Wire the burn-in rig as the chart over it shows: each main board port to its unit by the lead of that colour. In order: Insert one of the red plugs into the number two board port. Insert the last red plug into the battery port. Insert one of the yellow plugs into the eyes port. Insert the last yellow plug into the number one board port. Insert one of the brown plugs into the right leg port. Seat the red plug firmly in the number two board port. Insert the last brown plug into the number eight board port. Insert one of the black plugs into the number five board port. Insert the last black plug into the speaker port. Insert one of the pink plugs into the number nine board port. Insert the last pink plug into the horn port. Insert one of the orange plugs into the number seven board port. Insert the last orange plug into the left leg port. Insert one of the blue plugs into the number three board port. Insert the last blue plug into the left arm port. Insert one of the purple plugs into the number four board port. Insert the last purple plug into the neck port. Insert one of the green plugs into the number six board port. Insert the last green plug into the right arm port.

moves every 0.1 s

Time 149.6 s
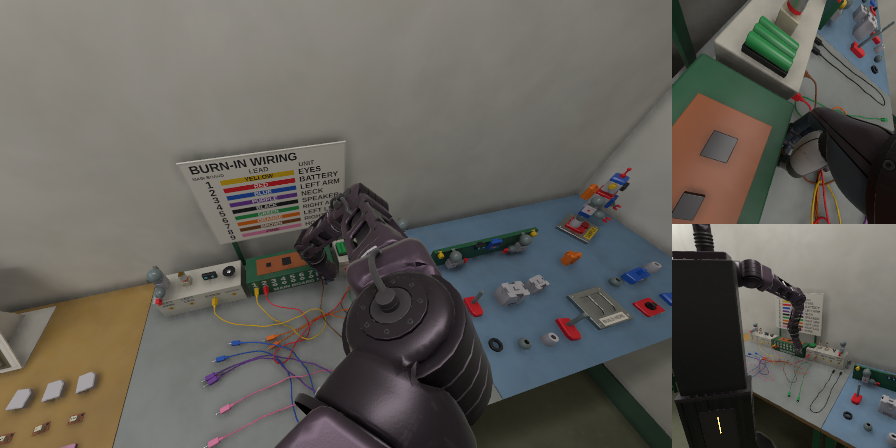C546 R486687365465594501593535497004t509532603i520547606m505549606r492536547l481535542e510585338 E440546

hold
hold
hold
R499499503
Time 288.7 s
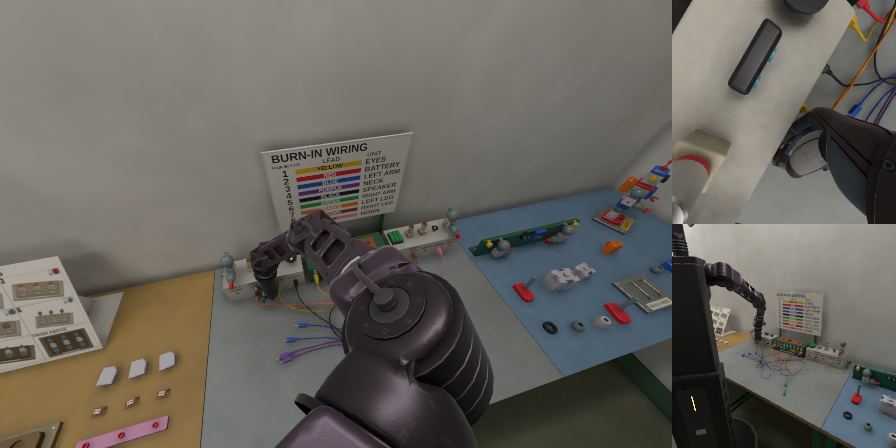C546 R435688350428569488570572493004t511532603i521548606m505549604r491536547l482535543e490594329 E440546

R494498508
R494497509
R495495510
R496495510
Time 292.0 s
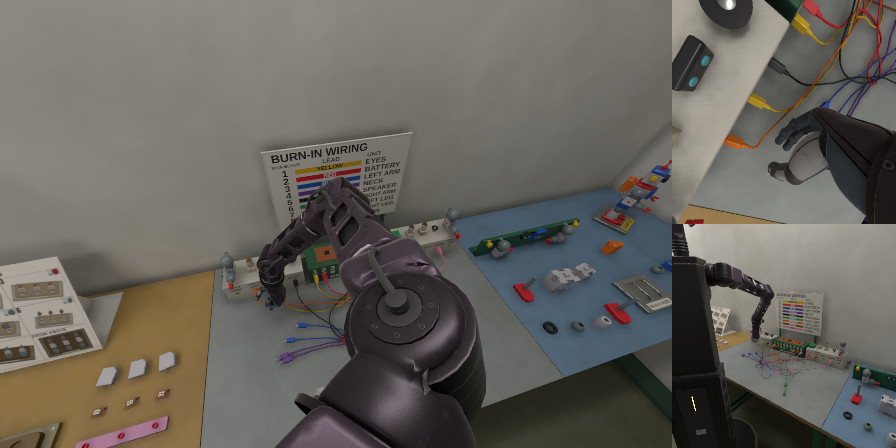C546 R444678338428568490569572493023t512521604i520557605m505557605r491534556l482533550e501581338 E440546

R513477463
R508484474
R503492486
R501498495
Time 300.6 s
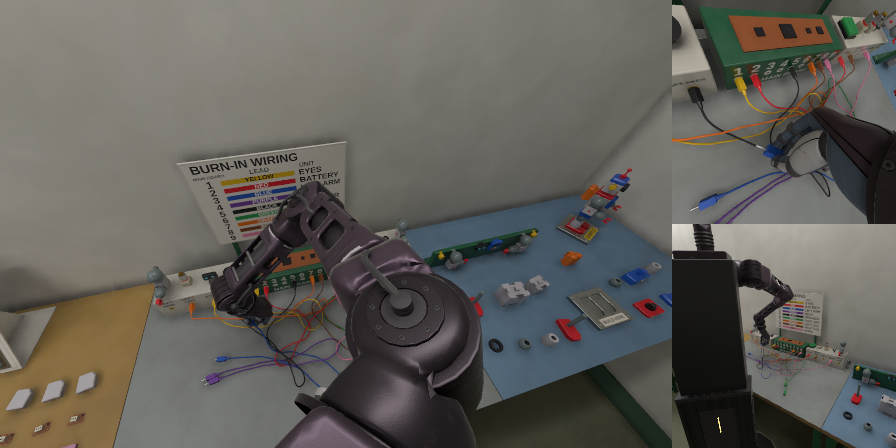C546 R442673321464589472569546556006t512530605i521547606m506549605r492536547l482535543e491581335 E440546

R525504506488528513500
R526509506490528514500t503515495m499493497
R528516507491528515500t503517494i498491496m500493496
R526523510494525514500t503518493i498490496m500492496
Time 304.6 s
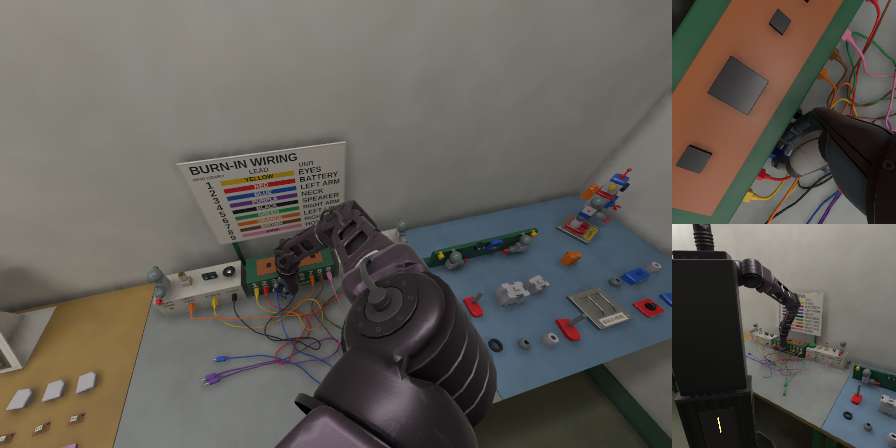C546 R451688353428569488569572497006t511530604i520548606m505549605r492536547l482535543e505592334 E440546

R499499501t506528487i497484493m499486493
R499499500t508537477i495478489m498481489
R499499502t508538476m498480488
R498498504
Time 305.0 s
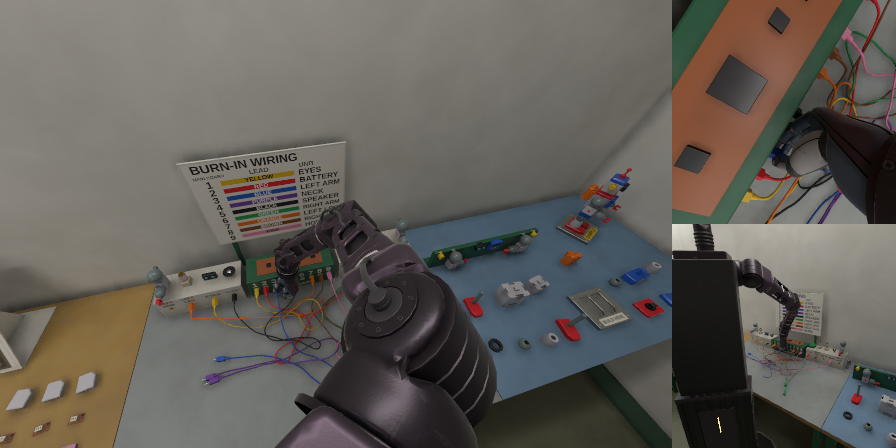C546 R451688352428569488569572497004t511531604i521547606m506549605r492536547l482535543e505592334 E440546

R497498506i494477488m498479488
R495498507i494477488
R494498508
R494497509
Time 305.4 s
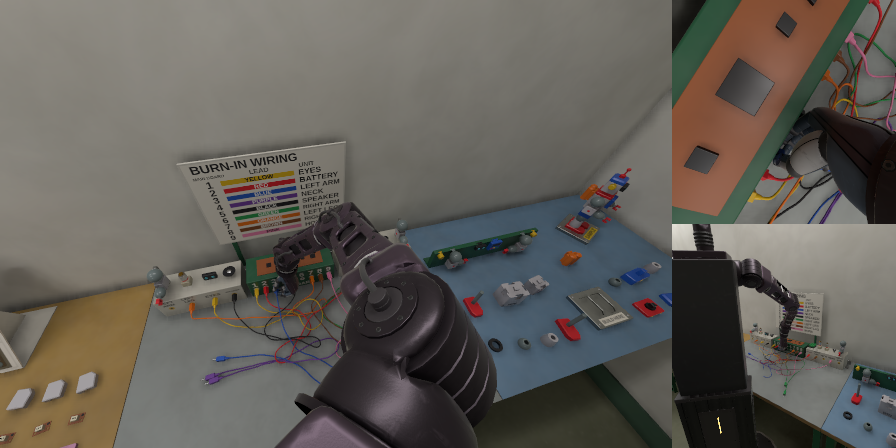C546 R450688354429569487570572497004t510532603i520548606m504550605r492536547l482535543e503593334 E440546

R494496509
R495495509
R496496508t510536478i494475487m500478487
R499497506
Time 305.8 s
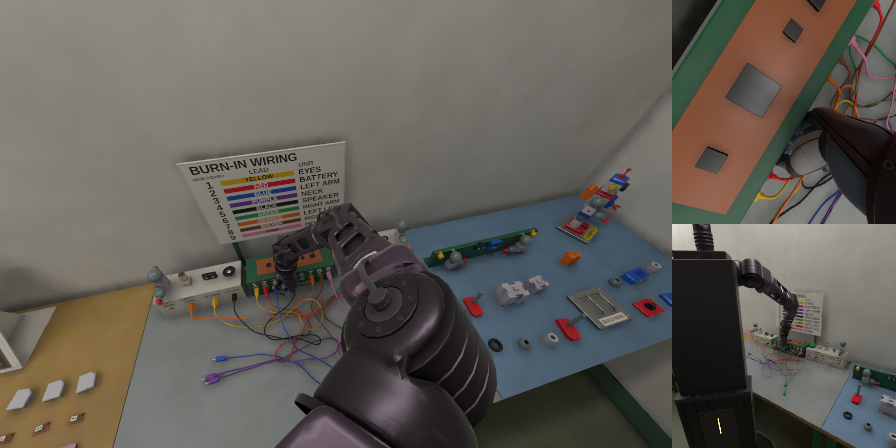C546 R449687355429569487570572496004t511533603i521549606m504550605r492536547l482535543e503593333 E440546

R499498507
R498500507
hold
hold
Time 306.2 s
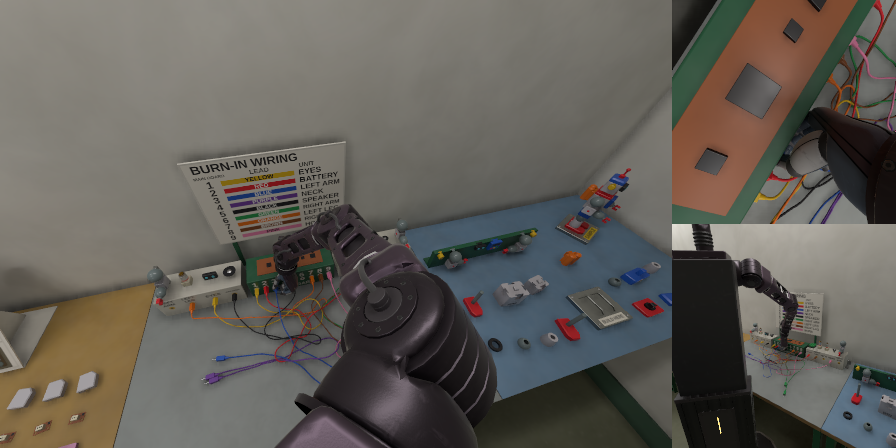C546 R449688356428569487570572496004t511532604i521548606m504550605r492536547l482535543e502594334 E440546

hold
R500500503
R501500500
R502500497
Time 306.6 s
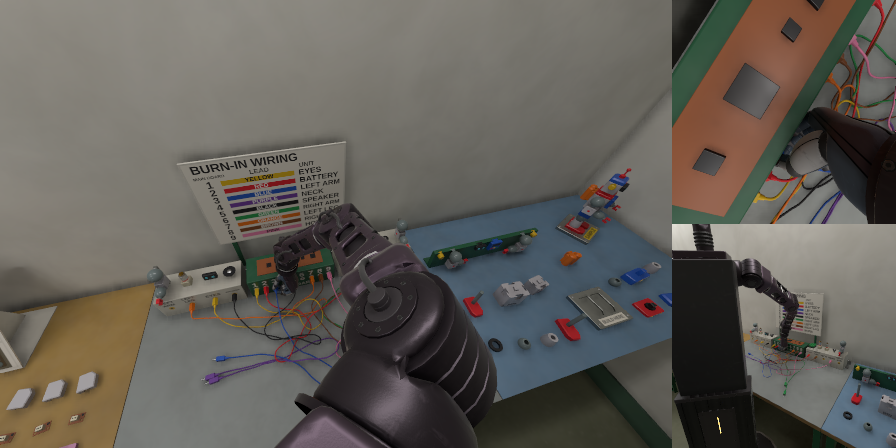C546 R450688355428568488569572497004t511531604i521548606m504549605r492536547l482535543e504593333 E440546

R502500496
R502500496
Rt509538476i494476486m499480487
Rt507539475i494477488m499480488
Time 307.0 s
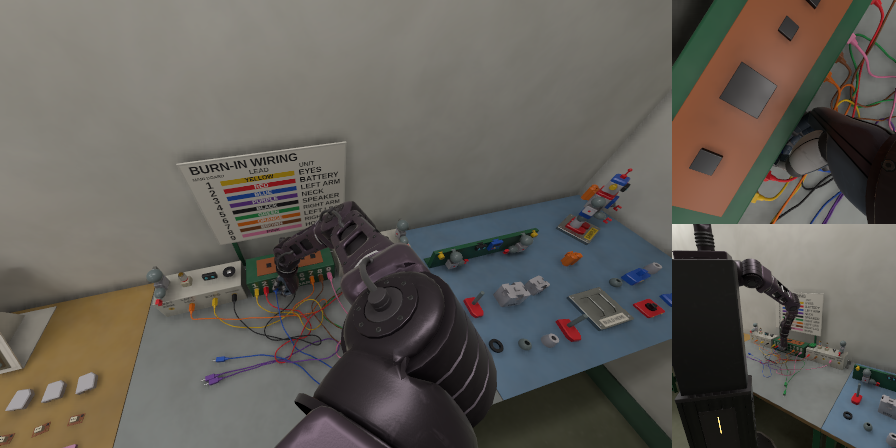C546 R450688354428568488569572497004t512531604i521547606m505548605r492536547l482535543e505592333 E440546

hold
hold
R502499496
R502499495
hold
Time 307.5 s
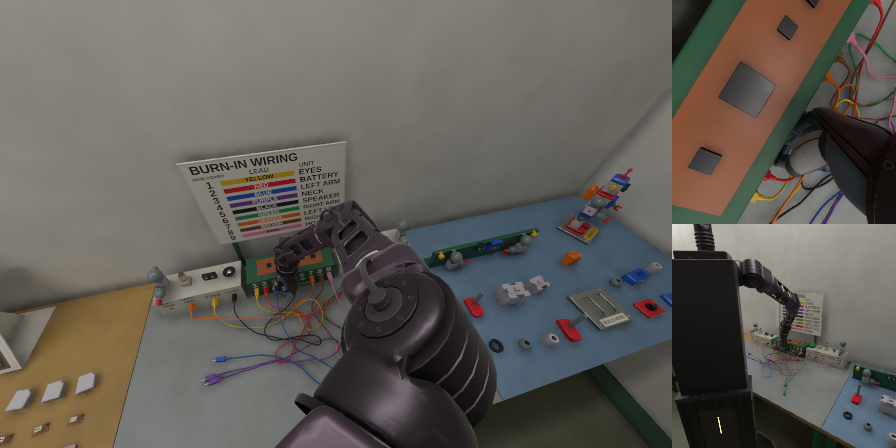C546 R450688354428568489569572497004t512531604i521548606m506548605r492536547l482535543e505592333 E440546

hold
Rt506539476i494478489
Rt504530484i496483492m499486492r500499501l500500501
Rt501510496i498497498m499498498r500499503l500499502
Rt500495500i500507499m500506500r500497506l501498506
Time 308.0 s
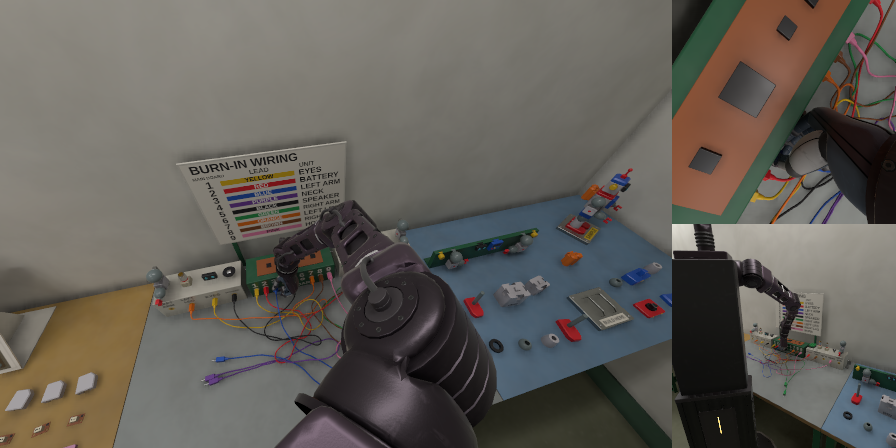C546 R450688353428568489569572497007t513530604i519549606m505549605r492535549l482534544e505592333 E440546

Rt500493500i502507499m501507500r500498507l500499504
Rt500492500i501507499m501507500
Rt500495500i500503500m500503500l500500501
Rt500499500i500502500l501499502
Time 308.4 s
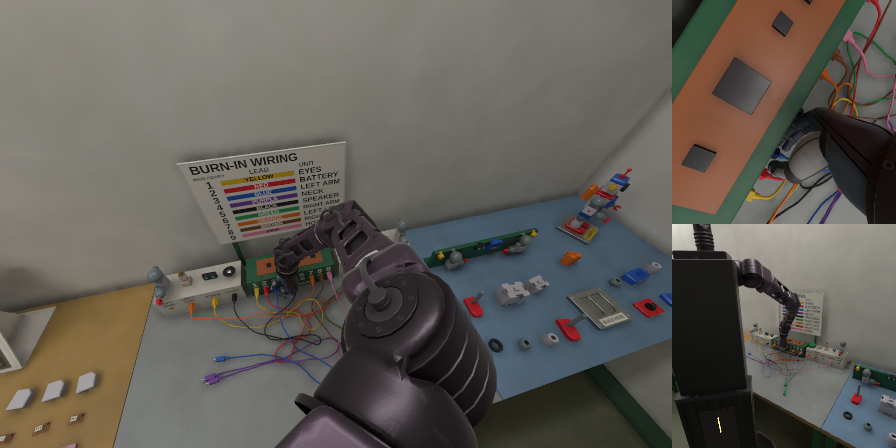C546 R451688353428568488569572497020t513522604i520555605m505556605r492533555l482533548e505592334 E440546

Rl501500502
R504497498
R508494495i500502501
R516485486
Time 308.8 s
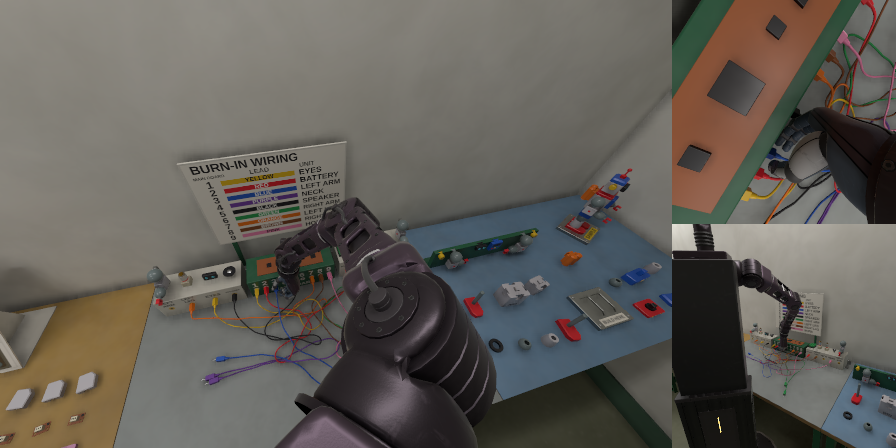C546 R453686352428569488569572497020t513523604i520555605m505556605r492533555l482533550e507591334 E440546

R522477475
R523471466i500499500
R520471461
R514475463e522480506
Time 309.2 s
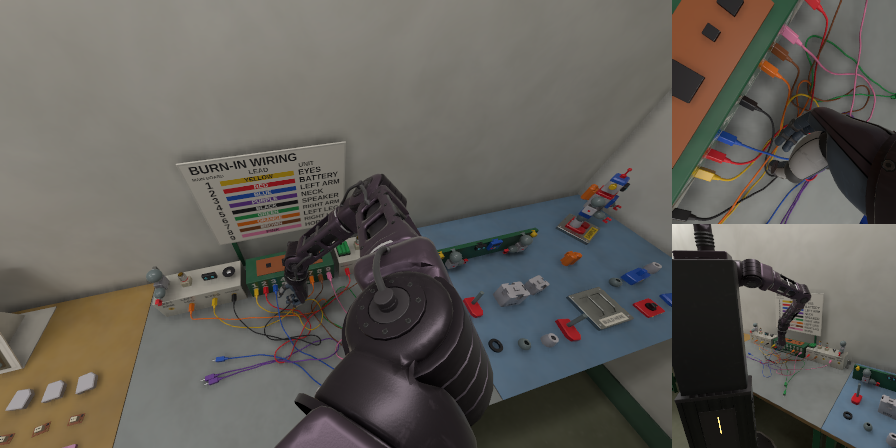C546 R461676339428569489569572497020t513523604i520555606m505556605r492533555l482533550e518580339 E440546

R509481468499500500500e513485504
R504489480e507492502
hold
R500499498
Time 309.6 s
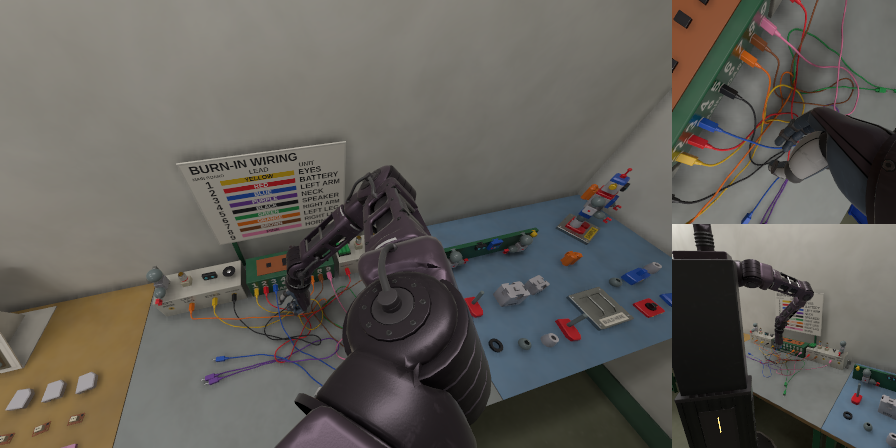C546 R462672333428569489569572497020t513523604i520555606m505556605r492533555l482533550e522577340 E440546

hold
hold
R494499495501493497500
R487499491502486493500
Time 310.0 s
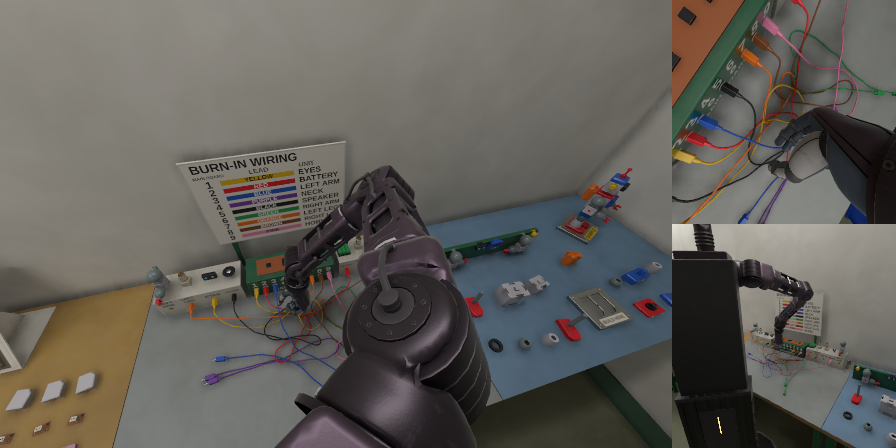C546 R461672332430570485571570501020t513523604i520555606m505556605r492533555l482533550e521577340 E440546

R480499487504479489500
R476499484506475487500
R474499483508472487500
R474499482509472487500
